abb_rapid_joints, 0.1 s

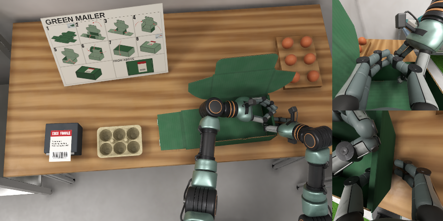R joints 21 0 104 19 -96 92, 593 -159 45, 45 33 -83, 16 -94 -29, 30, tips 0 -24 145, 12 23 147, -12 23 146. L joints 50 -16 41 64 -79 3, 628 -151 112, -2 -97 -26, -100 2 -2, 0, tips 0 7 144, 12 -3 146, -12 -1 145. Torso joints 620. Base. Camera 296 260 1322, 29 -3 -96, -9 -100 0
T_ROB_R: MoveAbsJ [21.0,-0.1,104.4,19.4,-96.4,92.1], vmax, fine, tool0;
T_ROB_R: g_MoveTo 29.5;
T_ROB_R: Set_thumb [0.0,-23.8,145.2];
T_ROB_R: Set_index [11.5,22.8,146.7];
T_ROB_R: Set_middle [-11.5,22.8,146.4];
T_ROB_L: MoveAbsJ [49.7,-16.3,40.7,63.8,-79.5,3.3], vmax, fine, tool0;
T_ROB_L: g_MoveTo 0.0;
T_ROB_L: Set_thumb [0.0,6.6,144.4];
T_ROB_L: Set_index [11.5,-2.6,146.1];
T_ROB_L: Set_middle [-11.5,-1.3,145.0];
Set_torso [620.3];
Set_base [0.0,0.0,0.0];

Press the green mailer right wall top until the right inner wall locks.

T_ROB_R: MoveAbsJ [21.2,-0.1,104.1,19.4,-96.4,92.2], vmax, fine, tool0;
T_ROB_R: g_MoveTo 29.7;
T_ROB_R: Set_thumb [0.0,-23.3,145.2];
T_ROB_R: Set_index [11.5,22.7,146.7];
T_ROB_R: Set_middle [-11.5,22.9,146.3];
T_ROB_L: MoveAbsJ [49.2,-16.2,41.6,62.7,-79.9,4.8], vmax, fine, tool0;
T_ROB_L: Set_thumb [0.0,5.0,143.8];
T_ROB_L: Set_index [11.5,-2.3,145.4];
T_ROB_L: Set_middle [-11.5,-2.4,145.6];
Set_torso [619.4];
